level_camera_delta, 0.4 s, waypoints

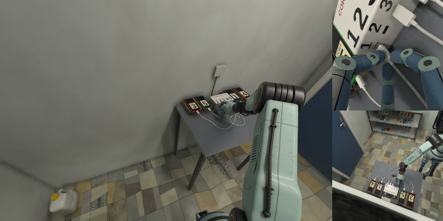R 403 664 695, -24 70 68, 22 72 -66, 10, tips 0 -12 146, 11 7 146, -12 8 146. Base. Camera 713, 0 70 71, 100 0 0

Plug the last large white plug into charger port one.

R498498507500500500490t500499501i500499500m502498500 B500500500
